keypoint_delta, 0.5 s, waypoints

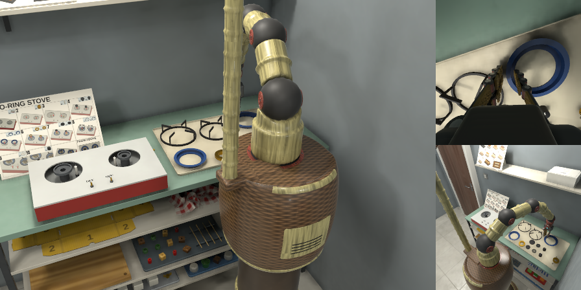R 81 1046 1846, 0 100 -1, 99 0 14, 28. Base. Camera 1079, 0 55 84, 100 -1 0

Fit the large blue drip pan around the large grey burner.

R501500500519500504476500497 B500500500
